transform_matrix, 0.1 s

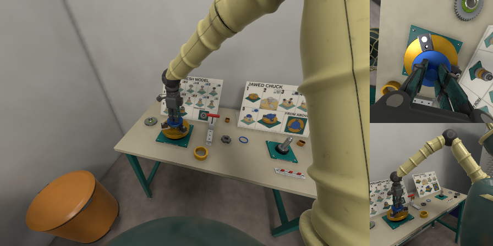R 705 81 136, 5 -1 -100, 97 -22 5, 25. Base. Camera 136 2 567, 77 3 -64, 3 -100 0
matrix: 0.219 0.975 0.047 0.705 0.976 -0.219 -0.008 0.081 0.003 0.048 -0.999 0.136; gripper: 0.025
base: 0.000 0.000 0.000

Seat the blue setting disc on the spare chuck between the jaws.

matrix: 0.218 0.976 0.009 0.707 0.976 -0.218 0.003 0.080 0.005 0.008 -1.000 0.131; gripper: 0.000
